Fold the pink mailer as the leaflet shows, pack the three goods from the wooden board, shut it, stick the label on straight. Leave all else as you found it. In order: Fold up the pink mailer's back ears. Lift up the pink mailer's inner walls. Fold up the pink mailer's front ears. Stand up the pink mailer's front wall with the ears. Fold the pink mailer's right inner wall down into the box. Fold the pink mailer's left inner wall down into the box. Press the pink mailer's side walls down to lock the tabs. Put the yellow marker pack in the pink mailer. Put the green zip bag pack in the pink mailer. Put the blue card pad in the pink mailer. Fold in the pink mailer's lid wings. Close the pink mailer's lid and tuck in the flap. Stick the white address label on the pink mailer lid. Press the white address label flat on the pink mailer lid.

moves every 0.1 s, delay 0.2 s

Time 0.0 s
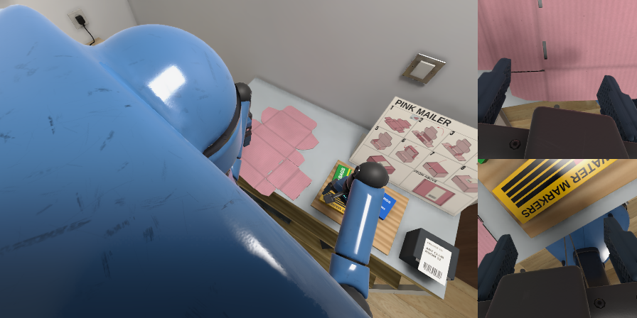C560 R585681309500600500551500414094e555635236 L500681384500600500551500414094e487645309 E559560

hold
R500497500 L500497500
R500490500e500491500 L500490500e500491500
R500482500e500482500 L500482500e500482500
R500477500e500478500 L500477500e500478500
R499475499e500479500 L500475499e500479501
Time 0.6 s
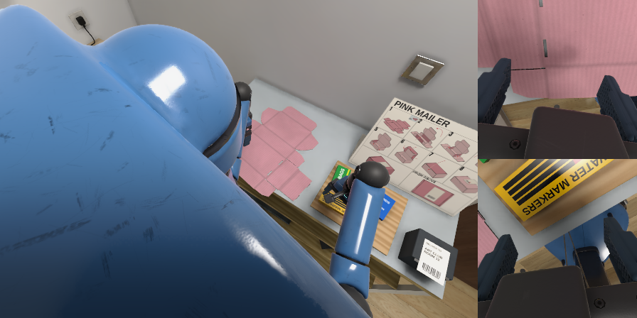C560 R585680309500600500551500414094e555635236 L500680384500600500551500414094e486645309 E559560

R500476500e500479500 L500476499e500480501
R500481500e500480500 L500481500e500480500
R500487500e500481499 L500488500e500481498
L500495500
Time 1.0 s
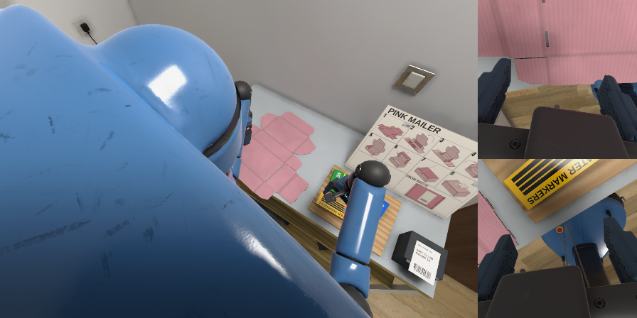C560 R585679309500600500551500414094e556635236 L500679384500600500551500414094e487645310 E559560

hold
hold
hold
hold
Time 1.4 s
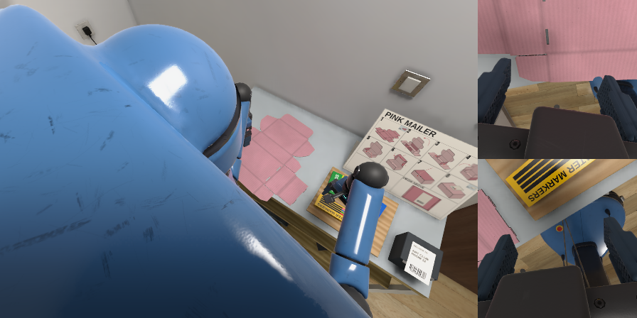C560 R585681309500600500551500414094e555635236 L500681384500600500551500414094e487645309 E559560

R503500494500500499460 L507500494501500499460
R508501487501500498460 L515501488501500499460
R514501477501500498460 L527501479501500498460
R518502469501500497460 L537501472502500497500
R521503465502500496460 L542502468503500497500
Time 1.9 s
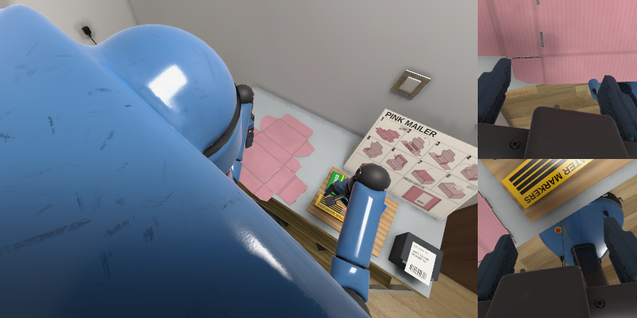C560 R587681305502600501551500414081e555638231 L505681381501600501551500414094e487646304 E559560

R522503464502500496460 L543502466503500496460
R522502464502500496460 L544503466503500495460
R521502464501500495460 L544503467502500496460
R521503464501500495464 L544503468502501496465
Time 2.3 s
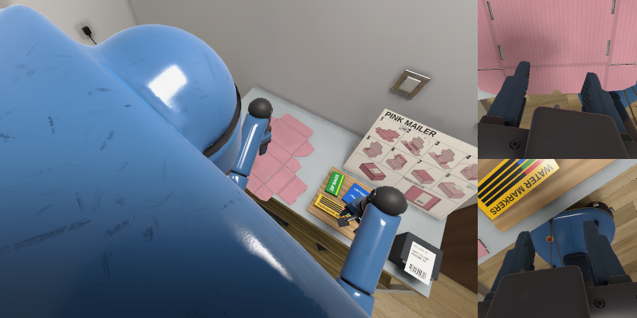C560 R596682290507600504551500414043e553643219 L523682367506600506551502414042e487648294 E559560

R522503465501500496500 L544503467502501496500
R523503464502500496500 L545503467502500496500
R522502464502500495500 L545502467503500495500
R522502464501500495500 L545502466503500495500
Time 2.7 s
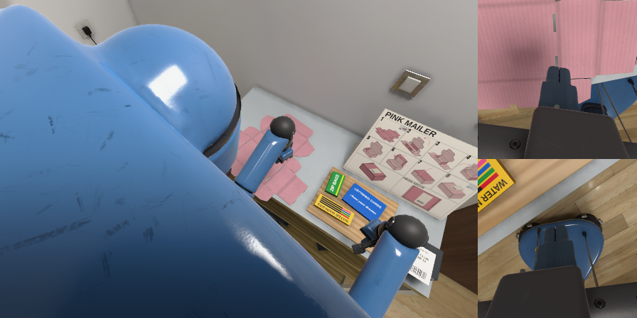C560 R607683274514599506551498414000e551646208 L543684352511599510551503414000e486649288 E559560

R522502464501500496500 L544502467502500496500
R521503465501500496500 L543503469502500496500
R519503469501500496500 L540503471502500496500
R514502477501500497500 L531502478502500497500
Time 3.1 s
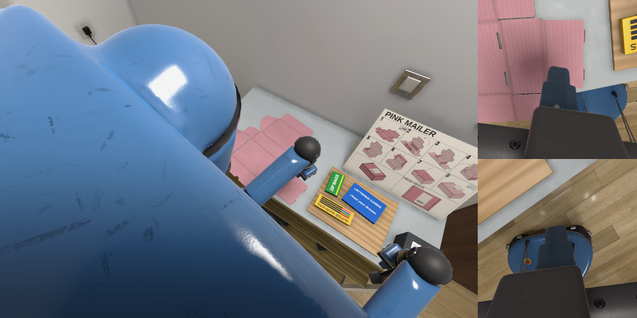C560 R615684260519598509551498414000e548648202 L560684339516598514551503414000e487649288 E559560

R509501484501500498500 L520500486
R505499492 L509500493500501499500
R501499498
L500500501
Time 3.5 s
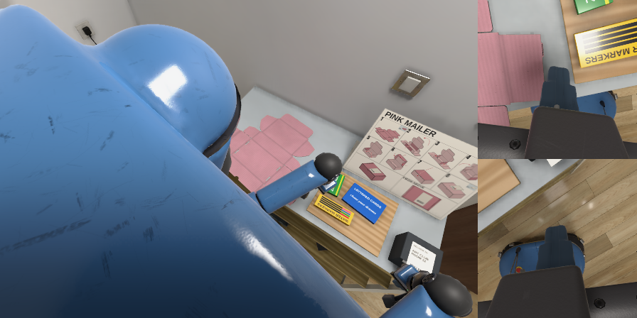C560 R622685249524597511551497414000e545648197 L574685329520597517551504414000e491648288 E559560

hold
hold
B500504501
R500500500 B499510504
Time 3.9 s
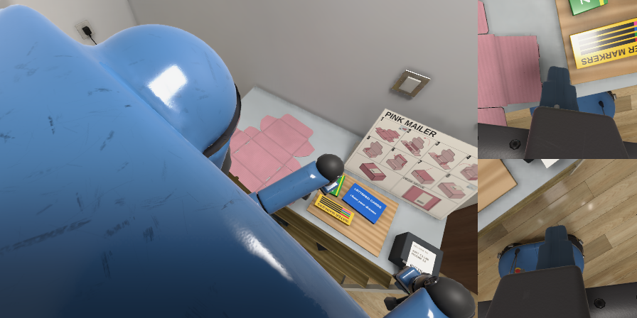C560 R622685248524597511551497414000e545648197 L575686329520597516551504414000e492648288 E559560

B497518507
B496526509
B496532511
B495538514
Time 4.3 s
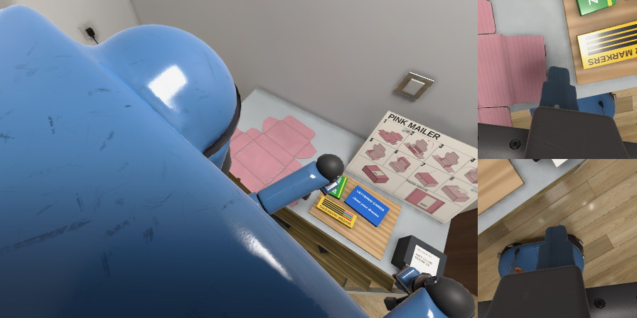C560 R621686249523597511551497414000e544648199 L574685329520597517551504414000e490648290 E559560

B494543516
B494547517
B493549518
B493552519
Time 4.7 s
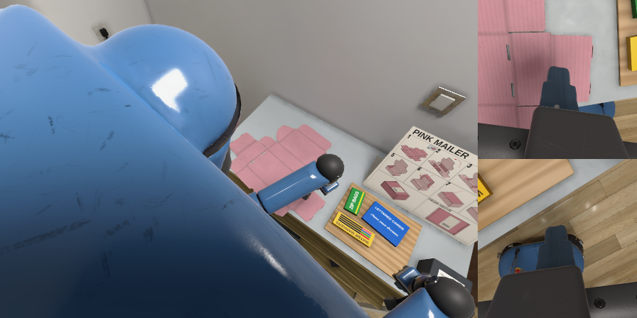C560 R622685249524597511551497414000e543648200 L575686329520597516551504414000e489648290 E559560

B492553520
B492554520
B492554520
B493552519
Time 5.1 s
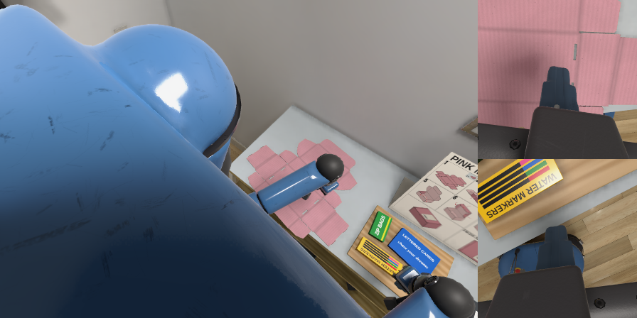C560 R622685249524597511551497414000e545648197 L575686329520597516551504414000e491648288 E559560

B494549519
B494545517
B494541515
B495536513
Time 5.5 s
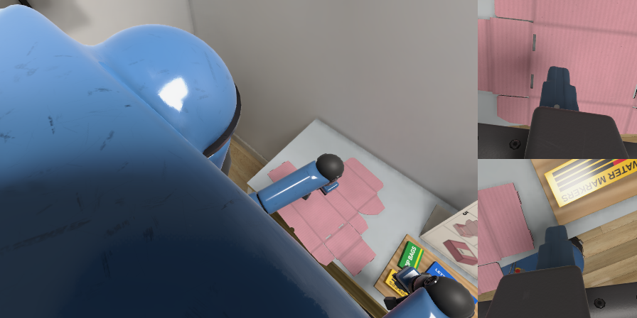C560 R622685248524597510551497414000e544648199 L575686328521597516551504414000e490648289 E559560

B496530511
B497524509
B498517507
B499509504
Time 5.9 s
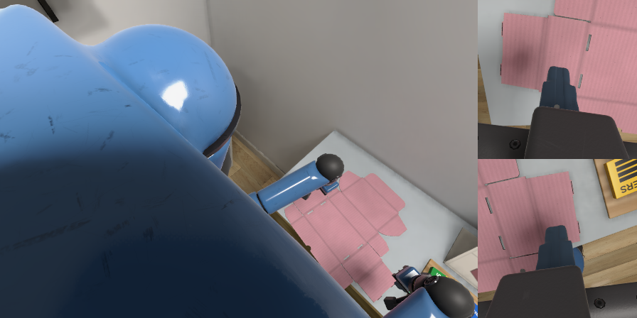C560 R622685248524597510551496414000e546648196 L575686328521597516551503414000e492648287 E559560

hold
hold
hold
hold
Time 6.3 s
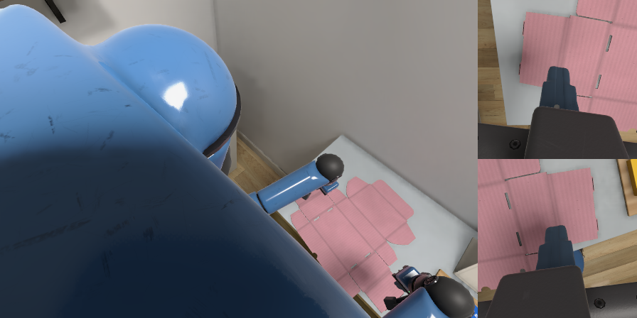C560 R622685248524597510551496414000e546648196 L575686328521597516551503414000e492648287 E559560

hold
hold
hold
hold
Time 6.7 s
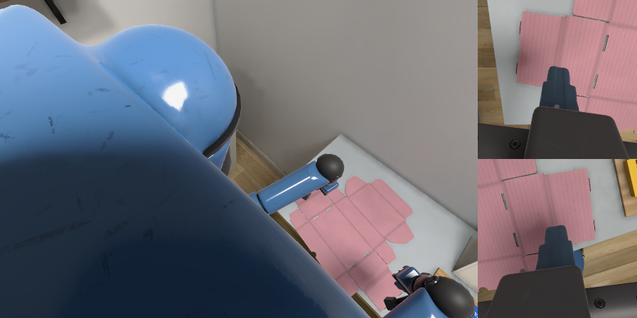C560 R622685249524597511551497414000e545648197 L575685329520597516551504414000e491648288 E559560

hold
hold
E488499
E464498
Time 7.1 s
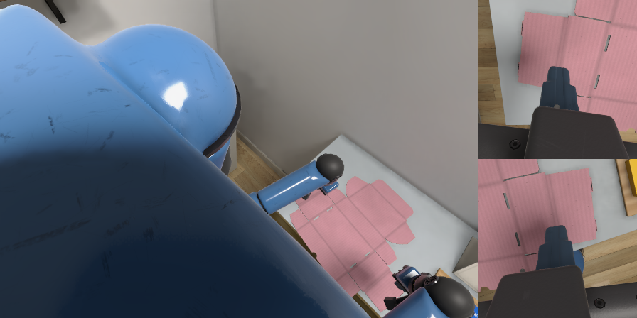C560 R622685249524597511551497414000e545648197 L575686329520597516551504414000e491648288 E559560

E431496
E399494
E374492
E359492
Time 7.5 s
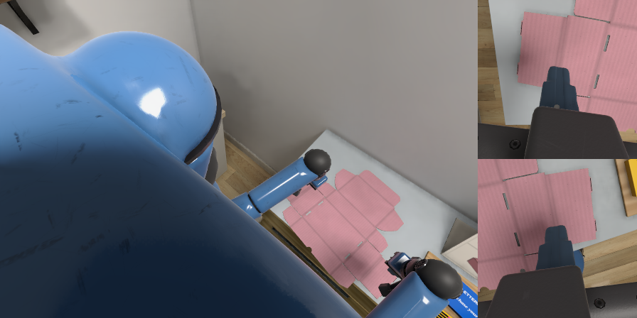C559 R619685264522597514562497422000e549648203 L561686337518597519561504421000e484648286 E552559

E356491
E364492
E384493
E413495
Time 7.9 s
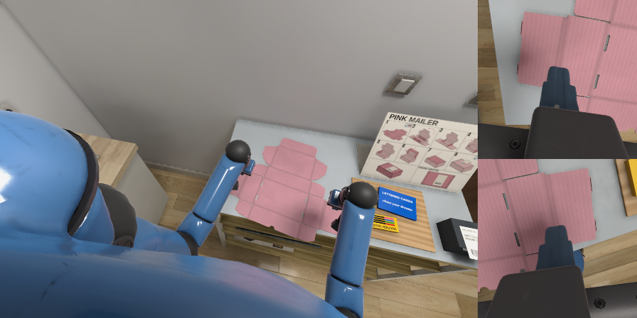C557 R581686324511597524595497469000e556649235 L492686354505597526595504468000e456649269 E518557

E448497
hold
hold
hold
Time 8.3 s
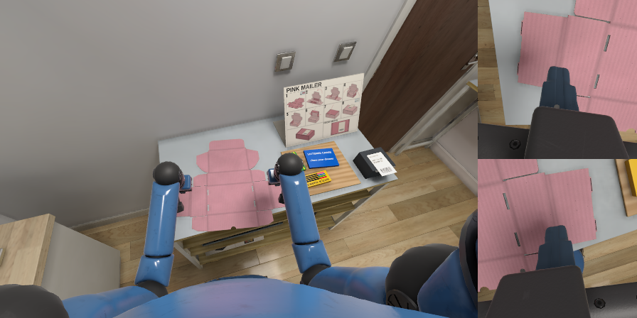C556 R533687350500597526599497513000e549650259 L440687338493597525599504512000e444650246 E493556

hold
hold
hold
R499505506 L499505505
R498512513 L498512512
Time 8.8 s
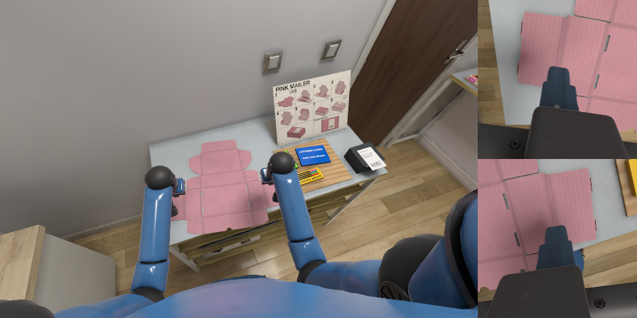C556 R530687350499597526599497514000e548650259 L438687337493597525599504514000e444650245 E492556

R497520522 L496521522
R496528530 L494528530
R495533536 L493532536
R494534537 L493534537500499500500
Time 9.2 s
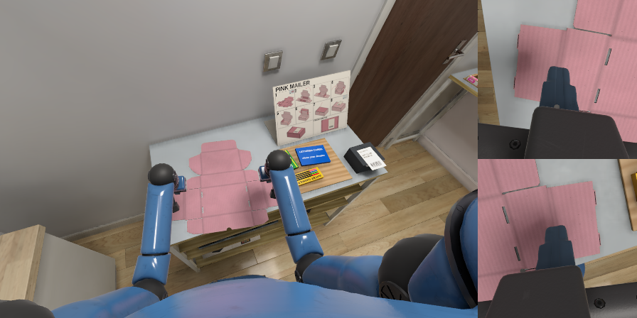C556 R529695360499597526599497514000e547649267 L436696346493597525599504514000e443648253 E492556

R495532534 L494532533
R496529529 L495529527
R498523519 L497523518
R499518510 L498518509
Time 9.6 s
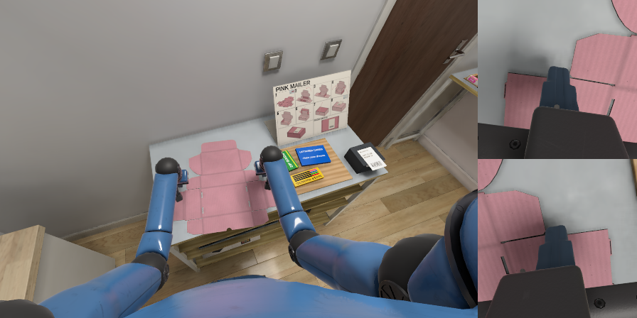C556 R527710374499597526599497514000e544644281 L434710360493597524599504514000e442644266 E492556

R500514504 L499514503
R500511501 L500511500
R500508499 L501507500
R500505499 L500505500
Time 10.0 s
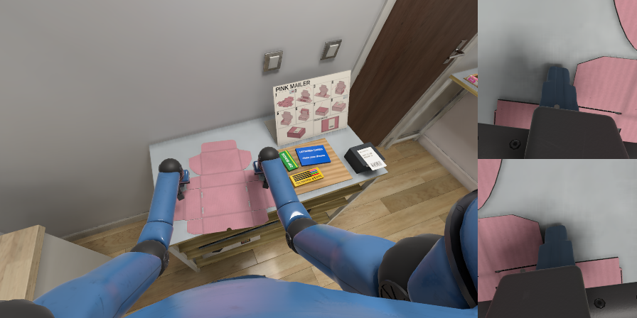C556 R526717377499597526599497514000e543643286 L433717363493597525599504514000e442643271 E492556

L500505500500500499500
hold
hold
R498505499 L502505500
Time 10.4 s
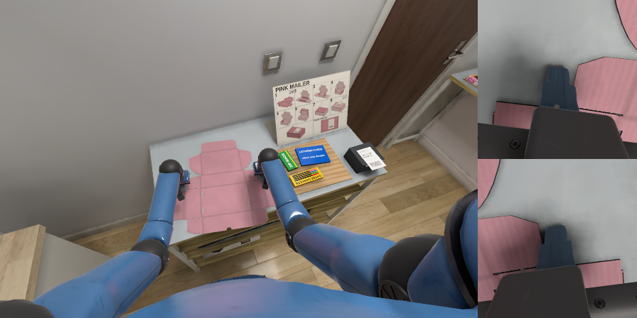C556 R526717378499596527599497514000e543643287 L433717364493596525599503514000e442643272 E492556

R497504499 L503504501
R494503499 L506503501500500500500
R492502499 L509502502
R492501500 L508501502
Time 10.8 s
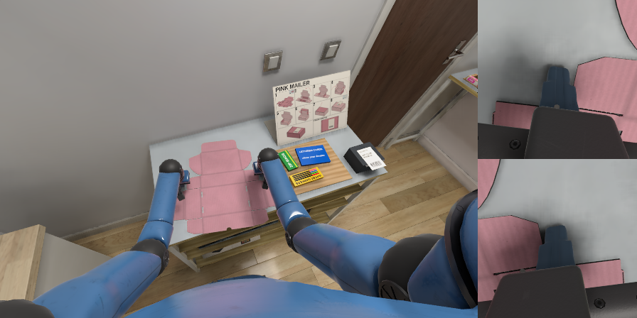C556 R526717378500596527599496514000e543642287 L434717364492596525599504515000e442643272 E492556

R494500500 L505500502500500498500
R496498500500500503500 L503498501501500496500
R498495500499500506500 L502495501501500494500
R498493499498500511500 L502493500501500490500
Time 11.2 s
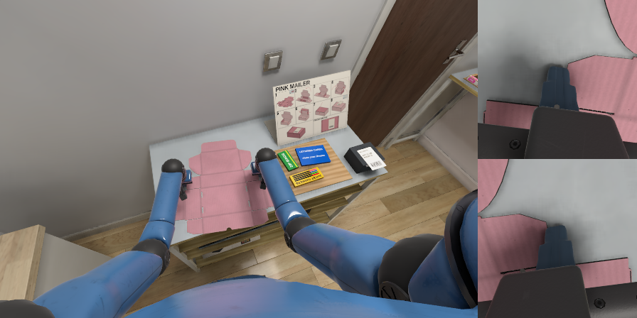C556 R524717377499597526599497514000e542642286 L436717364495597525599502514000e442643271 E492556

R497491499498500514500 L503491500502500486500
R496490499498500516500 L504490500503500484500
R494490499498500517500 L505490500503500483500
R492489499498500517500 L508489501503500483500
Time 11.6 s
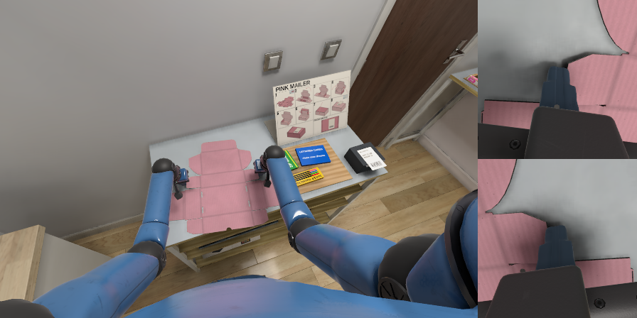C556 R523714377481595523598516514000e546643286 L436714364512595528598483514000e439643270 E492556

R489489498498500516500 L511489501502500485500
R485491498498499514500 L515491502502500486500
R482493497497499513500 L518493502502500487500
R482493498498500511500 L518494503501500489500
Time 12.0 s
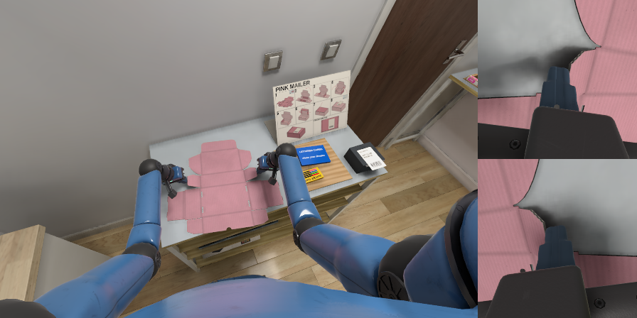C556 R519709377459589520591538514000e548643286 L440709365533589532591461513000e437643269 E492556

R482494497499500508500 L519494503501500492500
R480496496 L520496502
R479498496 L521498502
R478502496501500497500 L522502502499500503500
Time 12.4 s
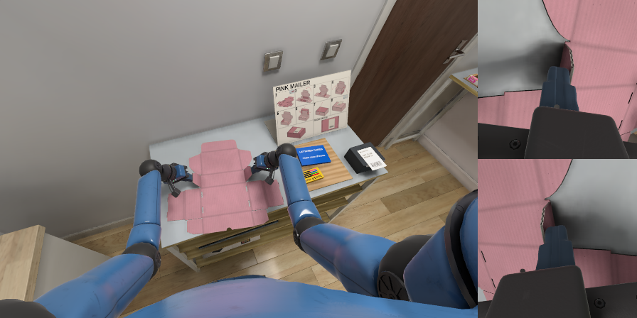C556 R513707375449584518586549513000e548643286 L447707366543584533586451513000e437643269 E492556

R479506497501500494500 L520506503499500506500
R482509498501500492500 L518509503499500508500
R484511498501500489500 L516511503498500511500
R487513498502500487500 L513513502498500513500
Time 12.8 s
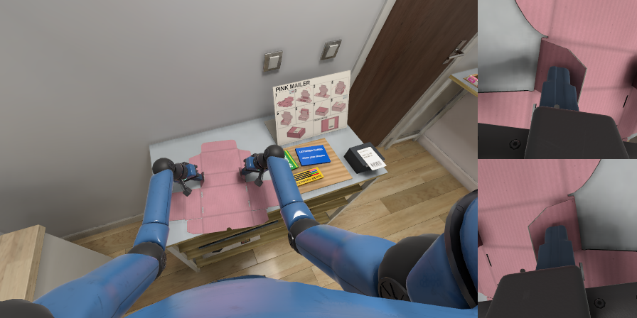C556 R503708374455587519589543513000e545643285 L456708367538587532589456513000e440643270 E492556

R490512499502500486500 L510512502498500514500
R495506499502500490500 L505506500499500510500
R499499500501500496500 L501499500500500504500
R505490500499500505500 L495490499500500495500
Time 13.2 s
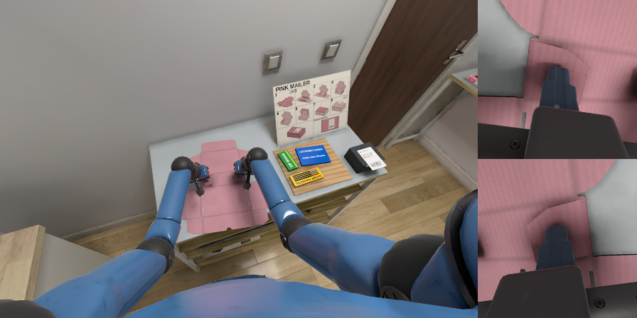C556 R498713373473594522596524514000e539642286 L462713368519594529596476514000e446642272 E492556

R510480501498500513500 L490480498501500488500
R514475502499500512500 L486475497502500488500
R518474501499500506500 L483474496
R525480499500500499500 L477480492500500501500
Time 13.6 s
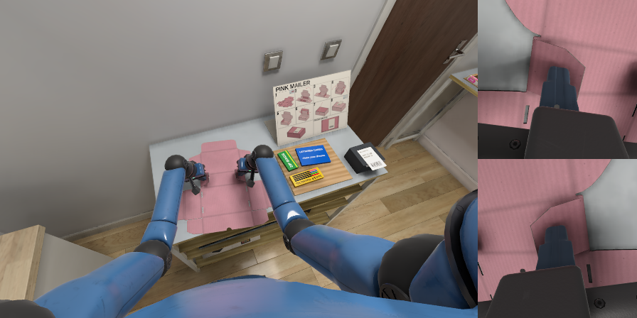C556 R502706374462590521592536514000e543643284 L458706367530590531592464514000e443643269 E492556

R532489495501500492500 L472489486499500507500
R539500488502500489500 L466500478499500511500
R545509483502500488500 L461509470498500513500
R549515479502500487500 L459515466498500513500
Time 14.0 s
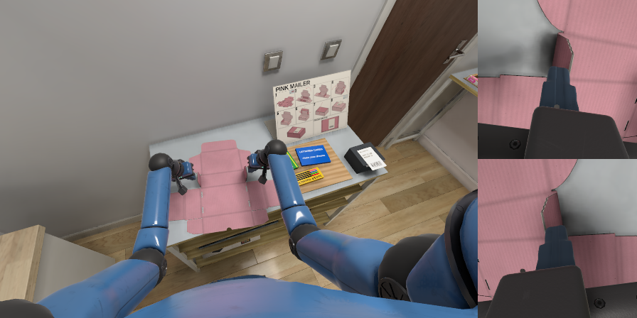C556 R516701371470593522595528514000e546645279 L445701361523593530595472514000e441645263 E492556

R550516478502500486500 L459516465498500513500
R549517478502500486500 L459517465498500513500
R546517480501500487500 L461517467498500513500
R537516485501501490500 L469516474498500510500
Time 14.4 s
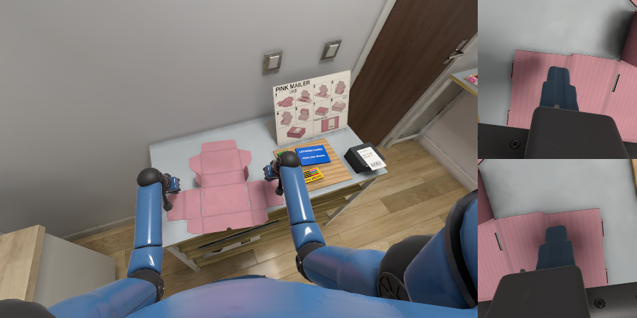C556 R535707363486596525598510515000e549648271 L429707348507596528598489515000e440648254 E492556

R526515490501501493500 L479515483499500507500
R513514494 L489514491499500504500
R504512498500500498500 L496513497
R501509500 L499509501
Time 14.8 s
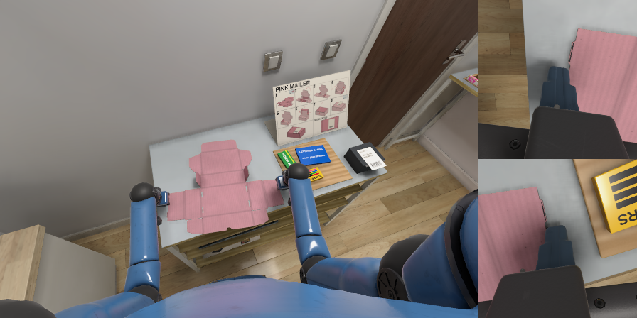C556 R550714357499597526599497514000e551649262 L417715337494597525599503514000e441650245 E492556

R500506500 L500506501
hold
hold
R498501500 L502501500
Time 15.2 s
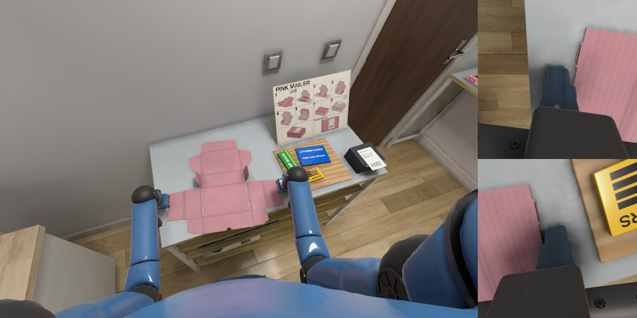C556 R550717357500597526599496514000e550649262 L417717337493597525599503515000e441649246 E492556

R497501500 L503501500
R495501500 L505501500500500500500
R494501500 L507501501
R494500500500500501500 L506501501
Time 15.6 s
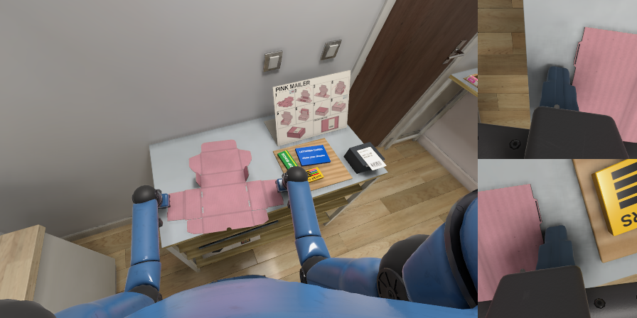C556 R549717357500597526599496514000e550649262 L418717337493596525599504515000e441649246 E492556

R496499500 L504500501500500499500
R498497500500500503500 L503498501500500497500
R499495500499500506500 L502495501501500494500
R499493500498500511500 L502492501502500489500
